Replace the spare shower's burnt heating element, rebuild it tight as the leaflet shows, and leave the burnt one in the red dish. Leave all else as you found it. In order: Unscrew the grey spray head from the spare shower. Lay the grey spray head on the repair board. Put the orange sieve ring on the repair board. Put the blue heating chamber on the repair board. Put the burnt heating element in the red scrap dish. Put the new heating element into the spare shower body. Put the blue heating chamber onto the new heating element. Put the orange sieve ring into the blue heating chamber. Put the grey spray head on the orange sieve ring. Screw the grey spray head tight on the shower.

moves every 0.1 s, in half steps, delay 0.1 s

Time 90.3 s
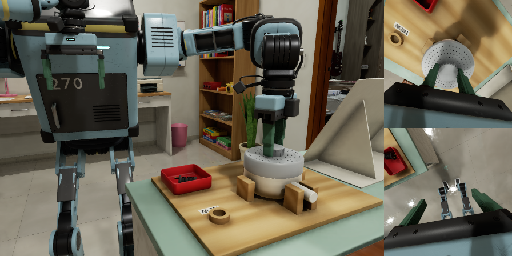C514 R432516424499600500403499475110e368471382 L548549394499600499569501573042e558476470

L500500500500536500500
L500500500501536498500
L500500500501536498500e502504501
L500500500501532498500
L500500500500522500500
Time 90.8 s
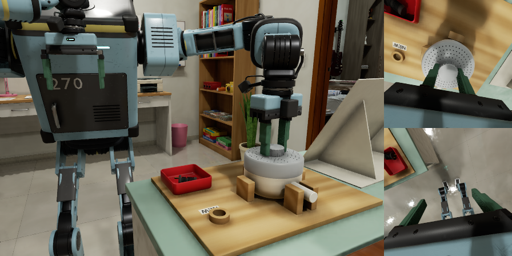C514 R432516424499600500403499475110e368471382 L548549394499600499589502546042e558477470

L500500500501516498500
L498500499501514498500
L500500500500500500500
hold
hold
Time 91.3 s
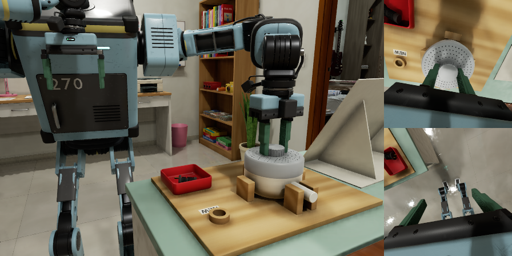C514 R432515424499600500403499475110e368471382 L548549394499600500593501538042e558477470

hold
hold
L500500500500498500530
hold
L500500500500500500500
hold
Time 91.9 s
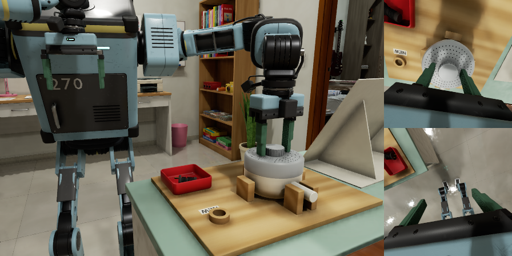C514 R432516424499600500403499475110e368471382 L548549394499600499592502539066e558477470

L500496500
L500478500500494500500
L497454503500486500500
L484428518498484499500
L471418537500484500500
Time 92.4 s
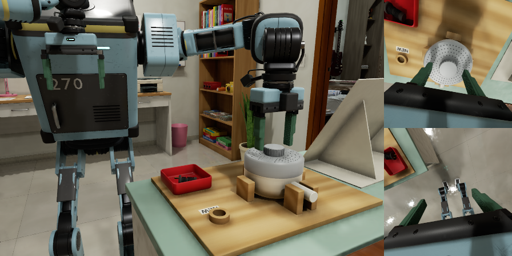C514 R432516424499600500403499475110e368471382 L548544395499600499590502543072e558475471

L460436552500484500500
L453464561500484500500
L450486564502484501500
L450496564502484501500e509516545
L453500563502484501500e507520542
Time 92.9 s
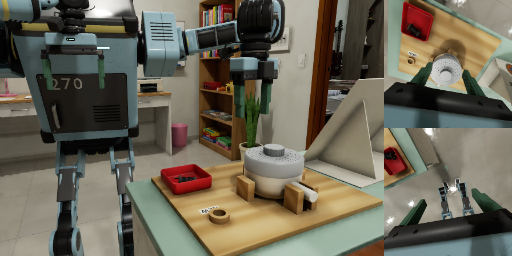C514 R432516424499600500403499475110e368471382 L539529407499600498584501555072e560472484

L456502557502484501500
L468502542499484502500
L479502527499486502500
L490502511502492501500
L497500503
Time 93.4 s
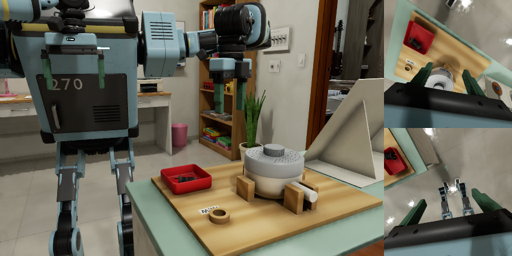C514 R432515424499600500403499475110e368471382 L528529422499600498574502567072e561476493

hold
hold
hold
hold
hold
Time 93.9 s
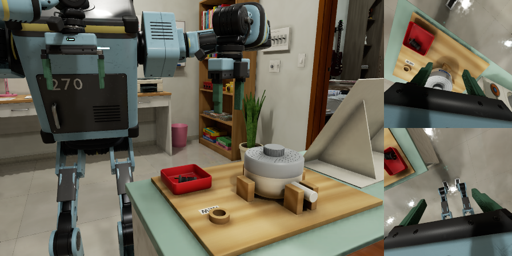C514 R432516424499600500403499475110e368471382 L527529423499600499573501569072e561476493

hold
hold
hold
hold
hold
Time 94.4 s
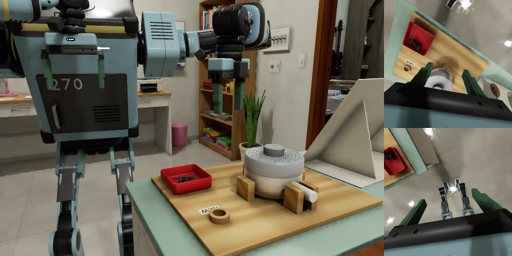C514 R432516424499600500403499475110e368471382 L527529423499600499573501569072e561476493

done
